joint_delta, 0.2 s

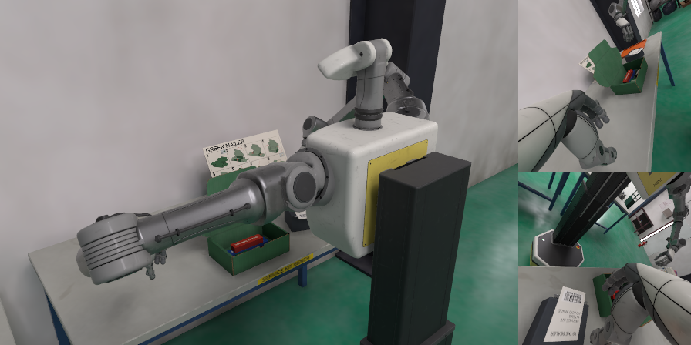R joints 90 65 -126 87 -22 51 37, 581 -273 996, 26 9 -96, -64 76 -10, 71, tips 11 7 134, 25 95 135, 6 94 135, -12 96 131. L joints -16 92 -19 110 -47 24 109, 437 417 995, 10 -10 -99, -69 71 -14, 44, tips 14 -21 134, 25 -81 135, 6 -81 135, -11 -82 131. Torso joints 833. Base. Camera -603 810 1726, 74 -55 -39, -60 -80 -3

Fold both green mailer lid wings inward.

R501500500500500500500501t500500500i500500500m500500500r500500500 L499496507498490507510501t500500500m500500500r500500500 B500500500
